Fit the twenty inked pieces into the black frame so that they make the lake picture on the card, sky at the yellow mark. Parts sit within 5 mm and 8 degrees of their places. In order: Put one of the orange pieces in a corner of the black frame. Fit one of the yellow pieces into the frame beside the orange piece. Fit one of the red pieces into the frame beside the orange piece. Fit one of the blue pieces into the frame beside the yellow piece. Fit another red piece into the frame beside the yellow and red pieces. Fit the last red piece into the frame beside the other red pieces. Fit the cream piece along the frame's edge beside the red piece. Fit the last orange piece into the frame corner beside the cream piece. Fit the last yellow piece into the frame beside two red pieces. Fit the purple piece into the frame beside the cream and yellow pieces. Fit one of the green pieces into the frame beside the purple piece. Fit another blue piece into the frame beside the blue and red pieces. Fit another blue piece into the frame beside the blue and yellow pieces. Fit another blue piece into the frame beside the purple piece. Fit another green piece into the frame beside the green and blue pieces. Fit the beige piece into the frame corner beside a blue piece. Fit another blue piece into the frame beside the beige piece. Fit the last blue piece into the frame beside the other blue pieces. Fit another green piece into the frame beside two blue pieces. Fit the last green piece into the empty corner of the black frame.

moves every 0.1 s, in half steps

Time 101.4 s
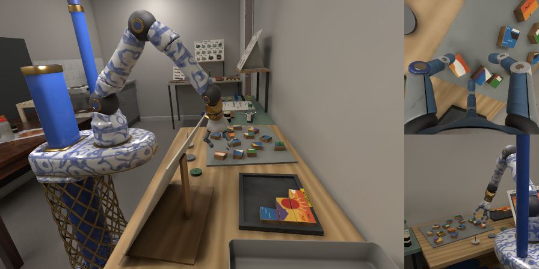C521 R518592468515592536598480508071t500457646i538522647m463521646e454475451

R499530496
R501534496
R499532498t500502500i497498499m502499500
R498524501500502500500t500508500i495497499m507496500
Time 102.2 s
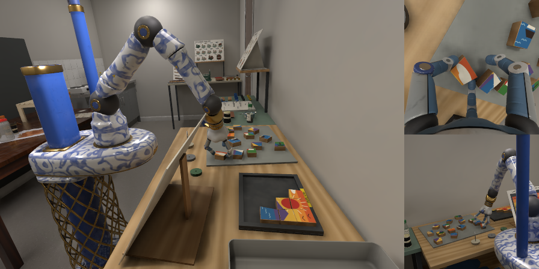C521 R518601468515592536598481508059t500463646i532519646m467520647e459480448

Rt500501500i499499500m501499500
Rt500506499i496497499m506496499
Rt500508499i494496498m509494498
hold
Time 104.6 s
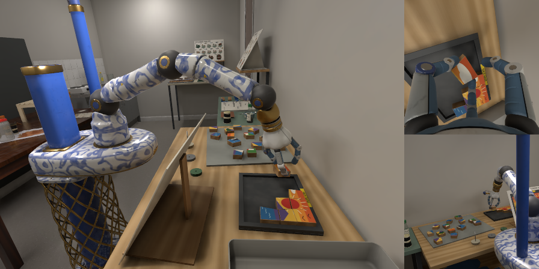C521 R568589407537593504554483417051t500465647i525515645m469519647e475507441

R542516452499540498500
R531518464499530498500
R519516478499520498500
R510512491497512497500
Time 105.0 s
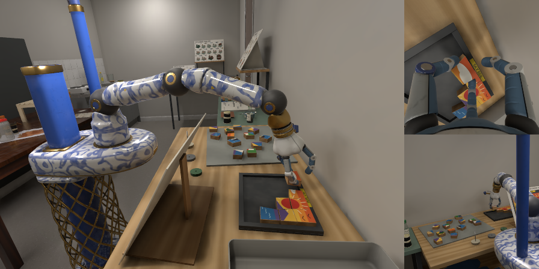C521 R574593400537593497536483408051t500465647i525515645m469519647e479521438

R503506497
hold
hold
hold
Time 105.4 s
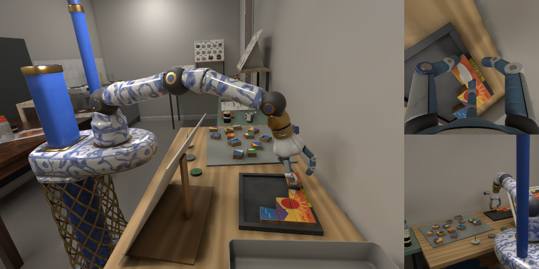C521 R574593400538592495534481408051t500465647i525515645m469519647e479521439

R501506504499498498500
R499512504497496497500
R499516502
R500518500
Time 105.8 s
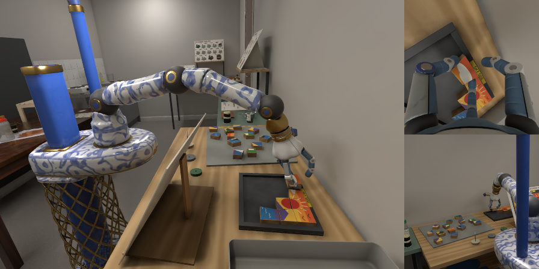C521 R574596400539592495536480409051t500465647i525515645m469519647e479520440

R499514496
R499508496498500501500
R501508502485500506500
R504512507470500513500
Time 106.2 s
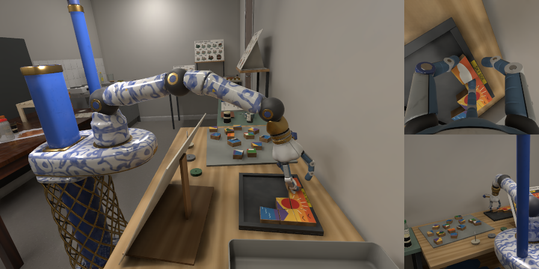C521 R574598400536592488537474411051t500465647i525515645m469519647e480522441

R507512508472500512500
R508508506481500508500t500504499m503495499
R506506500490500503500t500501500m501498500
Rt500499500m499500500
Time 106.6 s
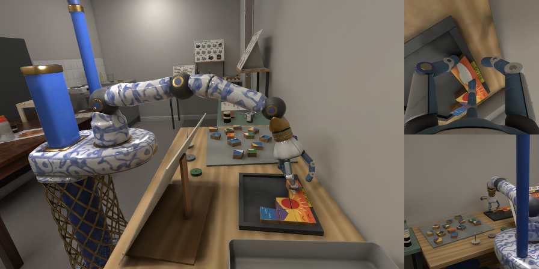C521 R575600401532592476538465414052t500464647i525515645m469519647e483526447

R501502498t500499500i501501500m499501500
R501502498500500500500t500498500i502501500m498501500
Rt500498500i503502500m497502500
Rt500495499i507504500m494503500
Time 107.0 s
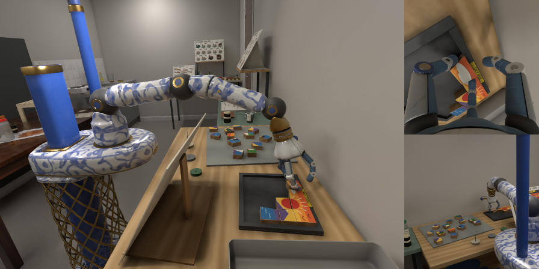C521 R575600400531592476538465414056t500462647i528516645m468520646e483527447

Rt500495500i508504501m492503501
Rt500497500i507504501m492502500
hold
R500496500m495500500
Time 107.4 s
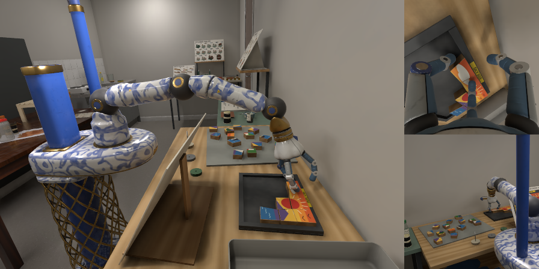C521 R575600400531592476538465415069t500458647i535520646m462523646e483527447

R500488500m496500500
R499478502m500499500
R495470512500498500500m503499500
R490472530500488500500m504498500
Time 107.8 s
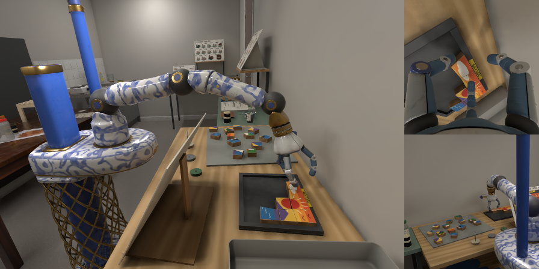C521 R575595402532592477540465415069t500458647i536521646m461522646e482523449

R482478547502476499500
R477482563504460501500i501500500
R472482575504446501500m501500500
R471484579504440501500e472434504
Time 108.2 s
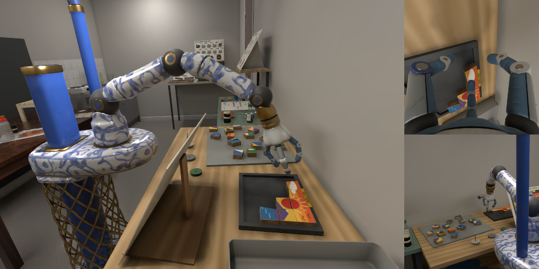C521 R569591417538592490565466432068t500458647i536520646m463521646e478506453

R470488582505438503500
R470490582506436505500
R470490582507436504500
R470490582507436504500
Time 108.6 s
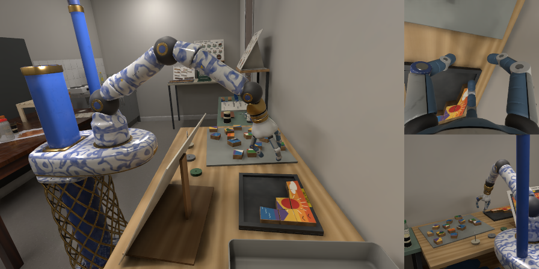C521 R563589436536593511590469470068t500458647i536520646m463521646e472496452

R472492581505436503500
R472494581506436505500
R472494581506436505500
R472494581504436505500
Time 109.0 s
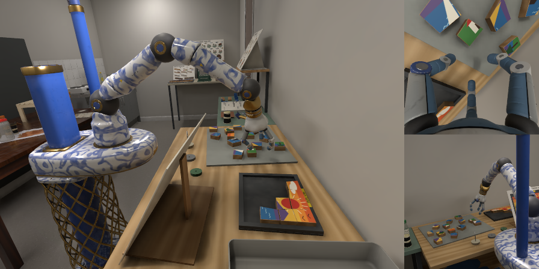C521 R556588455524593528595472516068t500458647i536521646m463521646e470493450

R472496581502436506500
R474498583502436506500
R472498583502436506500
R472498583502438506500
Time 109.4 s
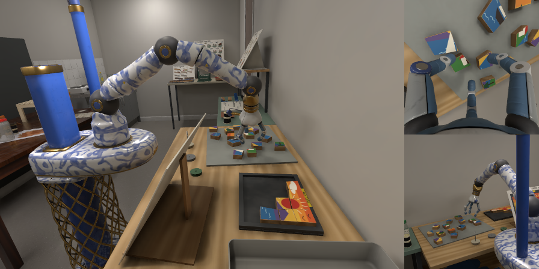C521 R549588474504594535577475559068t500458647i536520646m463521646e472495454

R472498583502438506500
R472500583501436504500
R472502583499438504500
R471504586497438505500
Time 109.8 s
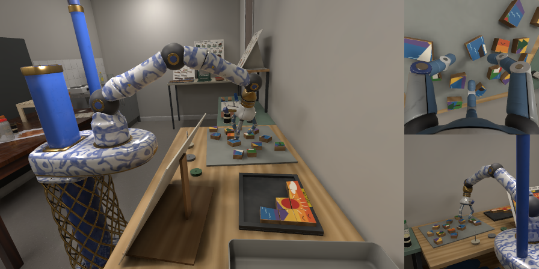C521 R542588492484594531541478588068t500458647i536521646m463521646e476501461

R473504585499438502500
R472504583499438502500
R473506579497438503500
R477510569497438503500
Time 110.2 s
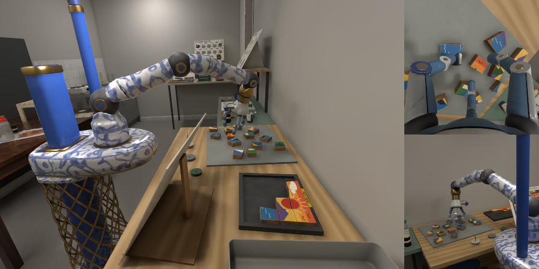C521 R536589510470594517495480598068t500458647i536521646m463521646e479509474

R480510560497438503500
R484512546496448501500
R487514535498462501500
R492512521498476501500
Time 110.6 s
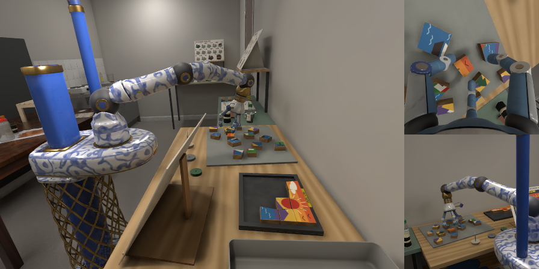C521 R532592519465594504461482590068t500458647i536521646m463521646e480518486

R496508509500486500500
R499504502
hold
hold
hold
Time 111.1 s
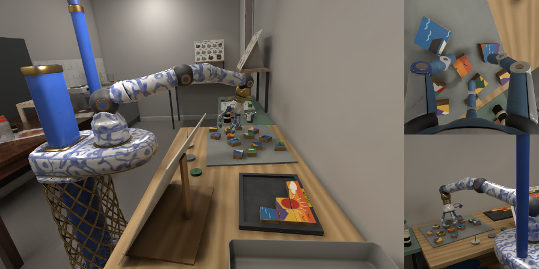C521 R532593520465594502457482588068t500458647i536521646m463521646e480520487

R499512504499500498500
R498524507
R497530505
R498532501t500503500i498499500m502499500
